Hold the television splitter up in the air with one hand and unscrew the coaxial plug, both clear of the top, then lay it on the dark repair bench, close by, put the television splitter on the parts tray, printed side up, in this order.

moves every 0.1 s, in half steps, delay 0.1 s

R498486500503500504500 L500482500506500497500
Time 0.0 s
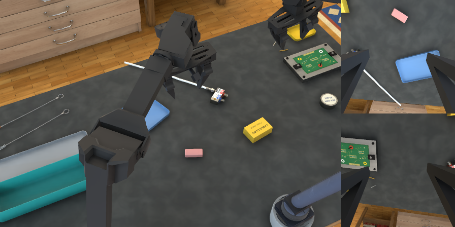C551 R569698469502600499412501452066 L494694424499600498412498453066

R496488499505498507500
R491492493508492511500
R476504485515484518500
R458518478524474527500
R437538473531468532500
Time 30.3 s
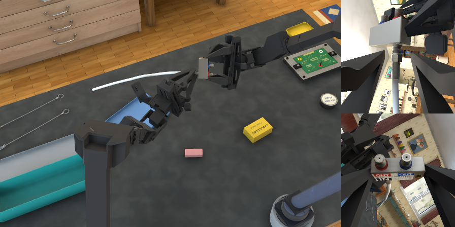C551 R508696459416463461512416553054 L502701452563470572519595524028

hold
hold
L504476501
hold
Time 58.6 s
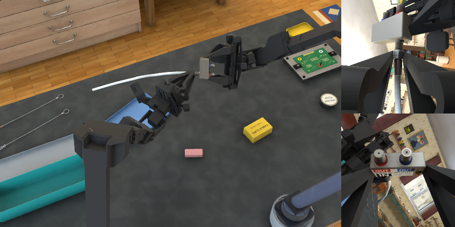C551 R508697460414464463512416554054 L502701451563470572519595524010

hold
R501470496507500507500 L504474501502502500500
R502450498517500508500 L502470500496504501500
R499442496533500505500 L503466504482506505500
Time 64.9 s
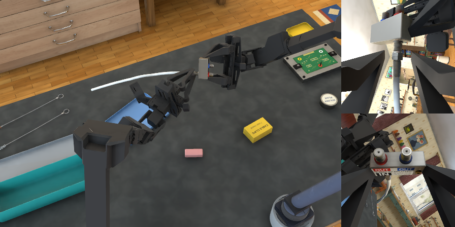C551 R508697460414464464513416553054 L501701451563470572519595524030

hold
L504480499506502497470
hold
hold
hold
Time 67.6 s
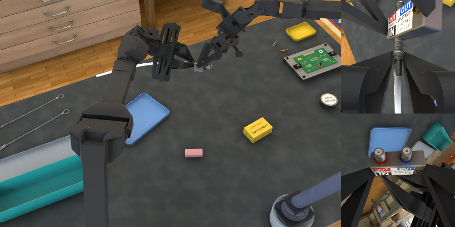C551 R506695455428567484468446422054 L500705459562576519475542413010

R497468492515498504500 L489478506499502504500
R497466496 L485478510
R497464496 L483476510
L484476512
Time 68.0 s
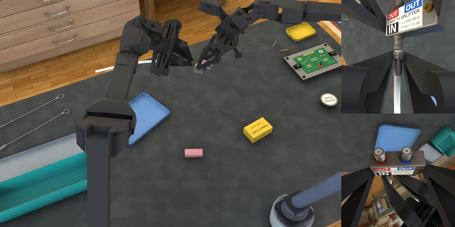C551 R506695455430570488468454417054 L499705459560579513472536411010

L487474510
hold
hold
hold
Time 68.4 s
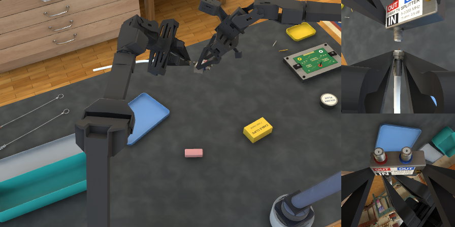C551 R506696455430570488467454417054 L497705460559579514472536411010

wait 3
R499462494 L497474507
R512458488501498508500 L490476512
R532454483503498510500 L486478514506498497500
R558444484514496512500 L494478513502488500500
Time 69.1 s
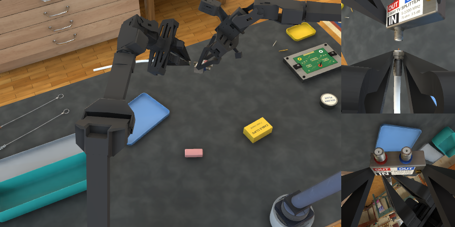C551 R506696455430571488467454417054 L497705460559579513472536411010

R579430487529494516500 L509478509494472501500
R589418499543492518500 L529482506488458502500
R589414512551492519500 L547492501484452504500
R579408527551492519500 L558510496480450505500
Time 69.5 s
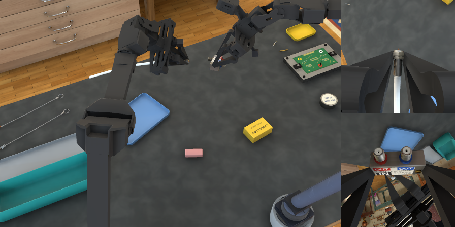C551 R519690454428569498472468410054 L498708462555582517491527404010

R568408537549494517500 L560522495479448505500
R551418535538496515500 L558528496479446505500
R537432531528498512500 L554532498479446505500
R521450523 L557536502480446505500
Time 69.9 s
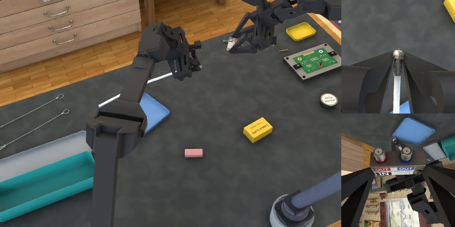C551 R527683458425565509476486404054 L506713461547586520516514402010

R508462513 L557536506480446505500
R503468508503500508500 L555538506482446505500
R503470504 L551542505482448505500
L545562502486456504500
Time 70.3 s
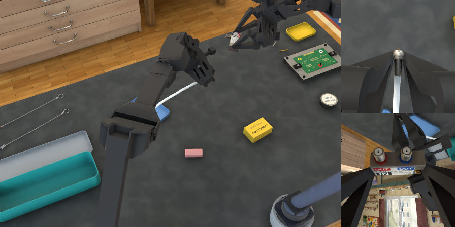C551 R528681460425565511476489403054 L514723461538590520545501411010

L540582500488468504500
L535588501
L528588498498492500500
L518572499
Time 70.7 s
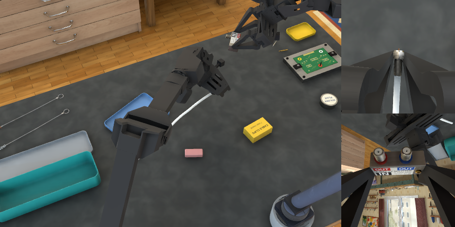C551 R528681460425565511477489403054 L520740460532593519560496420010

L512554500
L506534501
L506518501
L506504501
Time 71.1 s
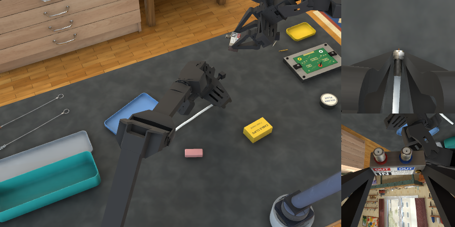C551 R528681460425565511476489403054 L520749460531593519561496421010

hold
hold
hold
L503490504
L501496506
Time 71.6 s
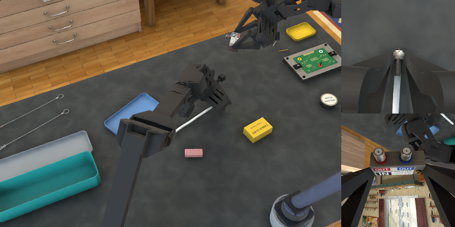C551 R528681460425565511476489403054 L520750460531593519561496421010

L501498506
L501496506502500498512
hold
hold
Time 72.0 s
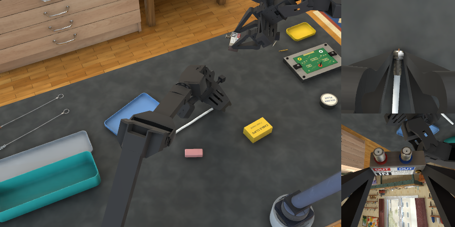C551 R528681460425565511476489403054 L521751459532593518561495421021

hold
L495486509504498499508
L491460509506498499500
L483428508508496499500
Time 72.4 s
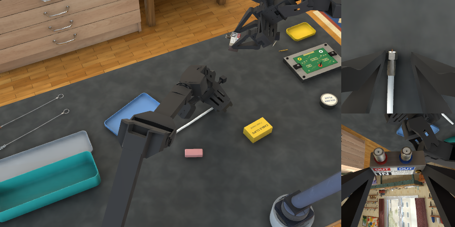C551 R528681460425565511476489403054 L521751459532593518561494421029

L468390488
R501472504 L453354466510498497500
R488480502 L435338443
R470492500 L420348421
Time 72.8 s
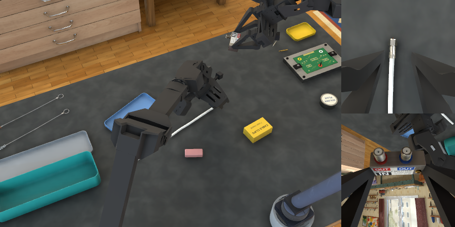C551 R528681460424564511476489403054 L515739454531593518561495421030

R443512496 L407368402
R415528488 L400382391508498497500
R398542480 L397396383
R387550476 L394408380506498497500
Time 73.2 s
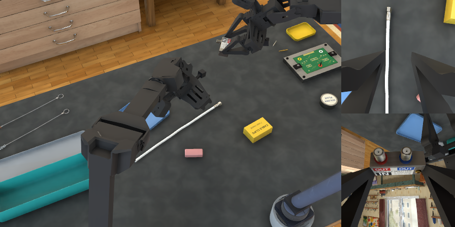C551 R520687460425565512475489404054 L503726440531593519561496421030

R383554476 L393420376
R381554476 L393430374
R380552479 L400440379
R380552479501498510500 L411448389
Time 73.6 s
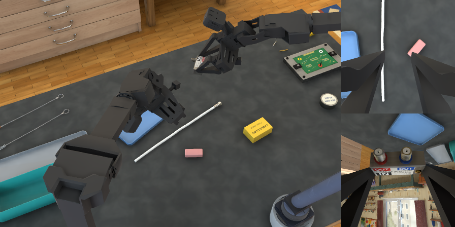C551 R501702457425565512476489404054 L484715418532593520561496421030

R382552482 L433458413504500499500
R383554484 L453468440
R387556486
R391558485501500508500 L490484489
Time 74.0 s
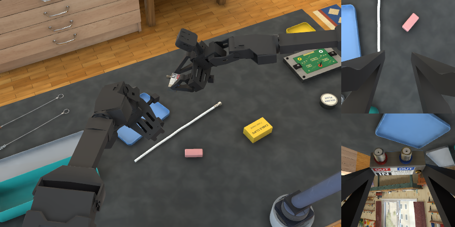C551 R486714456424564512476489404054 L475711408531593520561496421030

R401556486
R413550484
R429542486
R444530490
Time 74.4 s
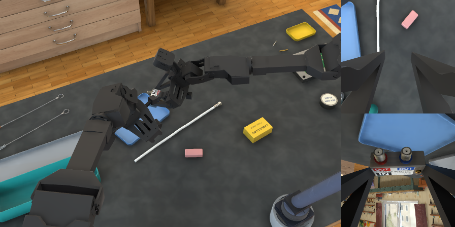C551 R471730454424564512476489404054 L474711407531593519561496421030

R460516492
R471498496
R481480495 L500488502504498499500
hold
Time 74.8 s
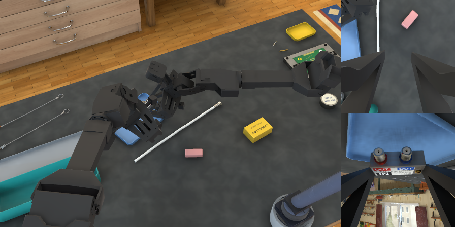C551 R467738454425565512476490404054 L474711407531593519561496421030

hold
R489460493501498510500 L500486502504500499500
hold
hold
R495482497501500506500
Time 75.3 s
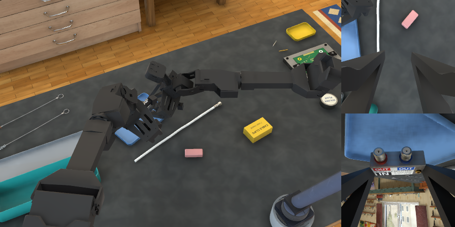C551 R466738454424564512476489404054 L474711407531593519561496421030

R498500500501500504500
R498514500
R494514499
R492508499
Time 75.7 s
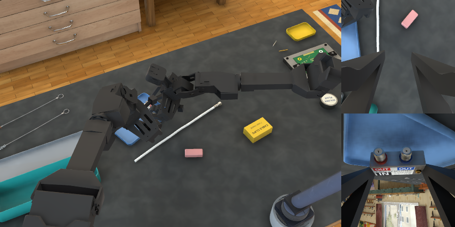C551 R467741454424564512476490404054 L474711407531593519561496421030

R492500499
R492492499
hold
R496492499
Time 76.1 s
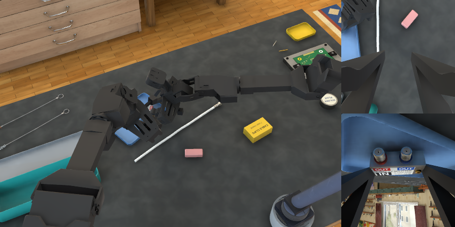C551 R466744454424563512476490404054 L474711407531593519561496421030

hold
hold
R498492498500500502512
hold
hold
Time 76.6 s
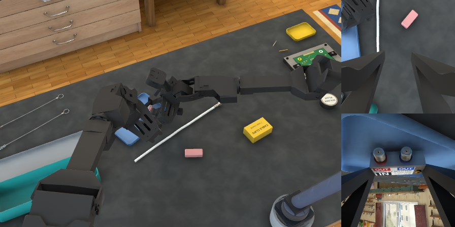C551 R466744455424563512476490404059 L474711407531593519561496421030

hold
R496472499
R498450498499500506500
R503422495499500508500
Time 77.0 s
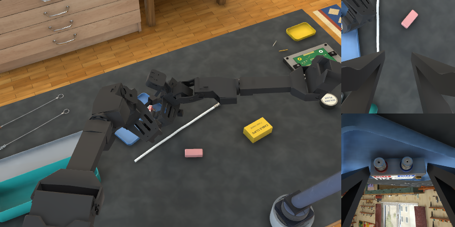C551 R466746454424564512476490404066 L474711407531593519561496421030

R518388495499500510500
R533358493
R551328489
R569320486
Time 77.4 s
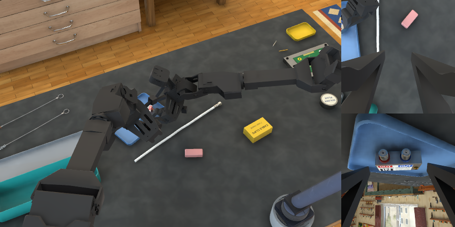C551 R472738454425565512475490404066 L474711407531593519561496421030

R579328485
R583344484501498510500
R570368484
R555390486
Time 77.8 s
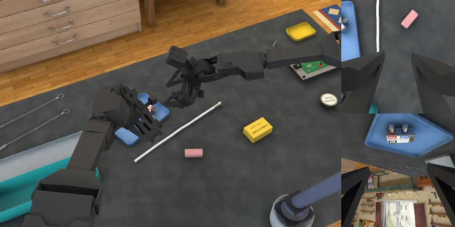C551 R484720453425565512475489404066 L474711407531593519561496421030

R533416487
R517434490
hold
hold
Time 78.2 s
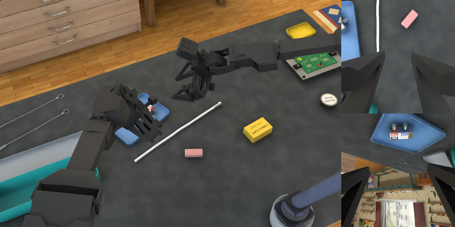C551 R489717452425565512475490404066 L474711407531593519561496421030

hold
hold
hold
hold
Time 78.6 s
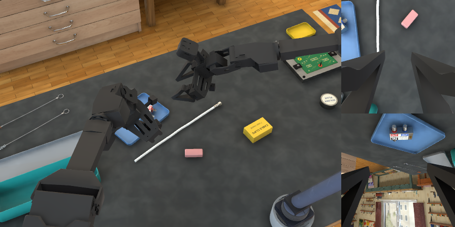C551 R489717452425565512475490404066 L474711407531593519561496421030

hold
hold
hold
hold
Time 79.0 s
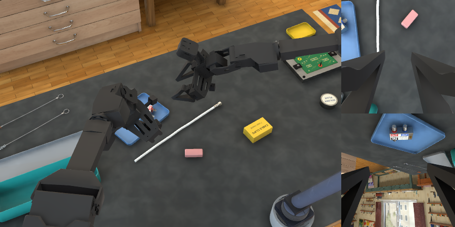C551 R489717452425565512475490404066 L474711407531593519561496421030

done
